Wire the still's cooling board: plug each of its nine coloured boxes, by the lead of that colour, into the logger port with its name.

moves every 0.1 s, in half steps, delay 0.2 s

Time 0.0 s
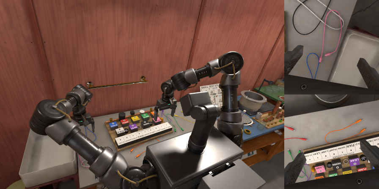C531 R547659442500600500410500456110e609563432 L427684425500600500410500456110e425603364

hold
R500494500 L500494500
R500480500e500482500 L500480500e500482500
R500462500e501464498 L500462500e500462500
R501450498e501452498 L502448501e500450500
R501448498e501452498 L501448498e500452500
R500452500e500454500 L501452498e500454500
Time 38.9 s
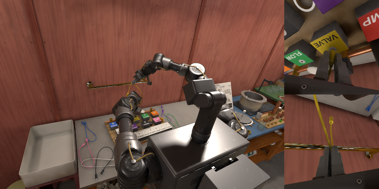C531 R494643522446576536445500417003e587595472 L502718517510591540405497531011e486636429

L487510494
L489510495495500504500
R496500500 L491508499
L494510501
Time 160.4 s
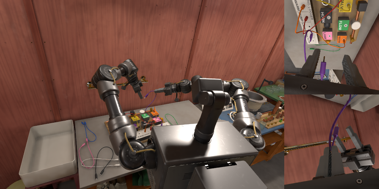C531 R535647501414540530467499406003e656612466 L511659502539590518475492596046e463591427

R498502499
hold
hold
hold
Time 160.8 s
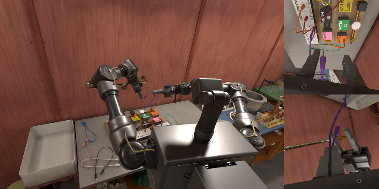C531 R533649501411536527472500404003e656618467 L511659502539590518475492596046e463591427

hold
hold
L504494498496494510500
L510488495491488518500
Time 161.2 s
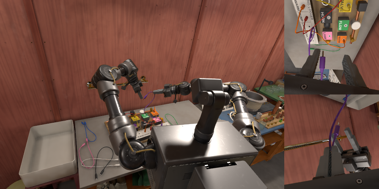C531 R533649501411536527471500404003e656618467 L511659502539590518475492596046e463591427

L519480493487482528500
L521482492485480531500
L520480491485478531500
L517482492485478531500
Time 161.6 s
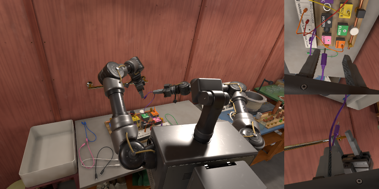C531 R533649501411536527471500404003e656618467 L513657501526595515467494594046e471587428

L518490495486480529500
L519504496487482528500
L519528500493488519500
L516542505
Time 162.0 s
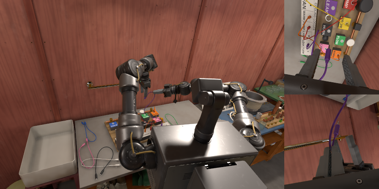C531 R533648501411536527471500404003e656618467 L517654500503600507454495589046e497583432

R498500499 L506536506
L498516503
hold
hold
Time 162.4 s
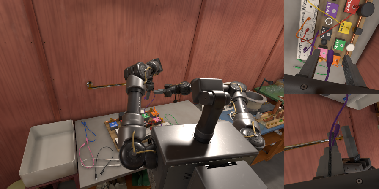C531 R533649501411536527471500404003e656618467 L519660501498600506452494588046e501586434

hold
hold
hold
hold
